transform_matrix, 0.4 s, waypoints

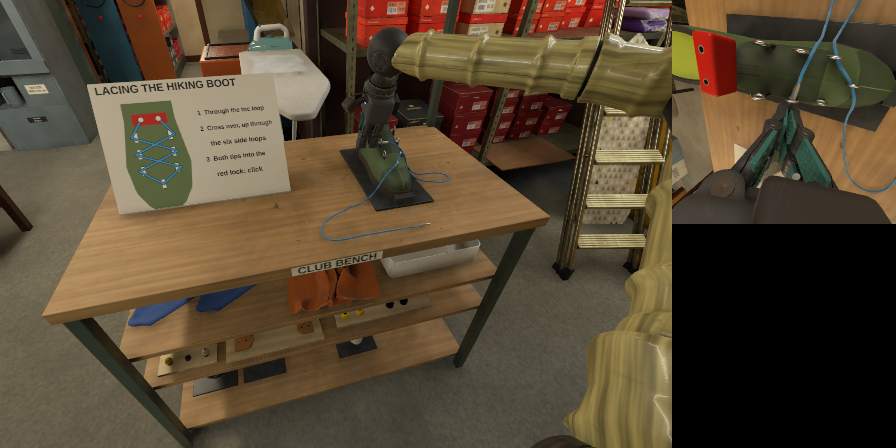R 811 -378 125, 34 -2 -94, -91 23 -34, 2. Camera 130 -31 471, 72 -28 -63, -36 -93 0
matrix: -0.221 -0.913 0.343 0.811 -0.974 0.227 -0.024 -0.378 -0.056 -0.339 -0.939 0.125; gripper: 0.002

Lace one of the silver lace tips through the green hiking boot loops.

matrix: -0.199 -0.899 0.389 0.815 -0.951 0.274 0.145 -0.356 -0.237 -0.341 -0.910 0.138; gripper: 0.000
